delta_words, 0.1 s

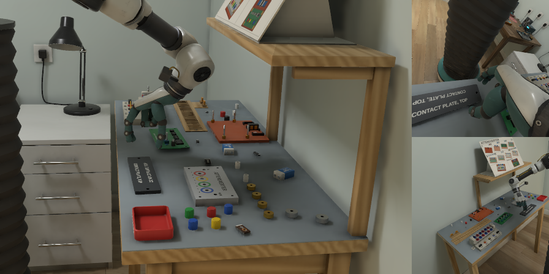R -131 410 1234, -9 99 -15, -89 -1 45, 64, tips 15 8 124, 24 87 126, 7 87 125, -10 40 66, -21 39 60. Base. Camera 474, 1 31 95, 100 -4 0

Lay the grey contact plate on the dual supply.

R right 1 down 12 near 46 tipaway 5 ccw 19 tipright 2 open 1t499499500i500499500m500500500r500500499l500500500 B500500500
